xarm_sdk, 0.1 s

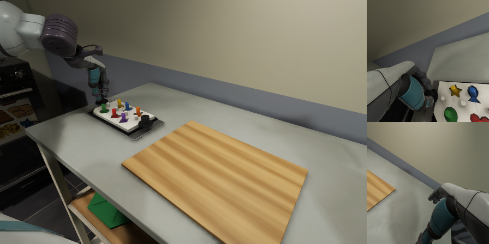R 382 -623 232, 1 0 -100, 94 -34 0, 119, tips 21 -14 152, 30 130 154, 6 130 155. L 750 223 62, 0 -1 -100, -95 -30 0, 17, tips 22 -40 153, 33 -76 154, 9 -79 154. Camera 175 -281 362, 83 24 -51, 29 -96 3
right.set_servo_cartesian([382.4, -623.1, 231.5, 179.8, -0.3, 69.9])
right.set_gripper_position(850)
right.move_thumb(21.3, -13.6, 151.9)
right.move_index(29.9, 129.6, 153.6)
right.move_middle(5.8, 130.3, 154.5)
left.set_servo_cartesian([750.4, 223.2, 62.4, 179.9, -0.6, -72.6])
left.set_gripper_position(123)
left.move_thumb(21.6, -39.7, 152.8)
left.move_index(33.2, -76.0, 154.1)
left.move_middle(9.2, -78.5, 154.4)

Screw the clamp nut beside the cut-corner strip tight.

right.set_servo_cartesian([383.0, -622.9, 231.4, 179.8, -0.4, 69.9])
right.move_thumb(21.2, -13.5, 151.9)
right.move_index(30.0, 129.5, 153.6)
right.move_middle(5.7, 130.2, 154.5)
left.set_servo_cartesian([751.2, 223.9, 61.4, 180.0, 0.4, -54.6])
left.set_gripper_position(18)
left.move_thumb(23.0, -60.5, 145.9)
left.move_index(31.7, -67.4, 151.3)
left.move_middle(8.6, -68.4, 150.2)
